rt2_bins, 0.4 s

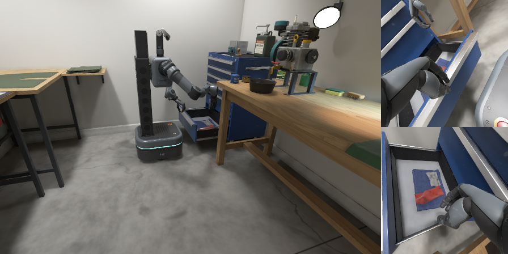R 518 -102 485, -27 -7 -96, 67 70 -25, 20, tips 17 29 124, 25 65 125, 6 65 124, -14 66 121. L 271 111 395, 5 -2 -100, -88 48 -5, 6, tips 17 -36 123, 24 -58 125, 6 -58 125, -14 -59 121. Base. Camera -227 -1806 1126, 28 86 -42, 96 -29 3

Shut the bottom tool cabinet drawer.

0 128 128 128 128 128 128 202 128 128 128 128 128 128 128 128 128 128 128 128 127 128 122 126 125 128 240 128 128 128 128 128 128 128 128 128 128 128 128 128 128 128
